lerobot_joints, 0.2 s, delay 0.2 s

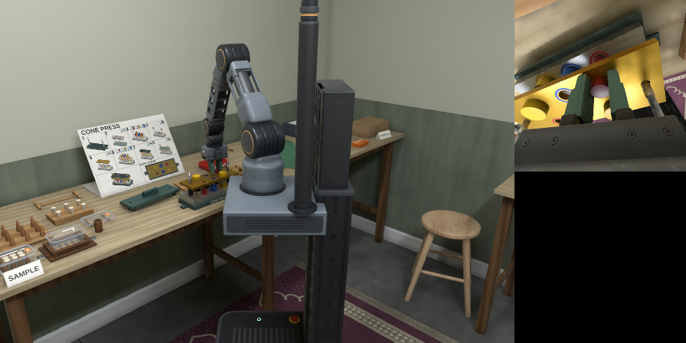R joints 60 34 119 0 28 0, 258 -339 107, 0 0 -100, -86 -51 0, 21. Torso joints 547. Base. Camera 60 1339 733, 1 -93 -35, -100 -1 -1
{"j1.pos": 59.6, "j2.pos": 33.7, "j3.pos": 118.5, "j4.pos": -0.3, "j5.pos": 27.9, "j6.pos": 0.4, "grip.pos": 22, "t1.pos": 547.4, "forward.pos": 0.0, "left.pos": 0.0, "turn_left.pos": 0.0}

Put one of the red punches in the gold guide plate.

{"j1.pos": 59.6, "j2.pos": 33.6, "j3.pos": 118.5, "j4.pos": -0.4, "j5.pos": 27.8, "j6.pos": 0.4, "grip.pos": 33, "t1.pos": 547.4, "forward.pos": -0.3, "left.pos": 0.0, "turn_left.pos": 0.0}
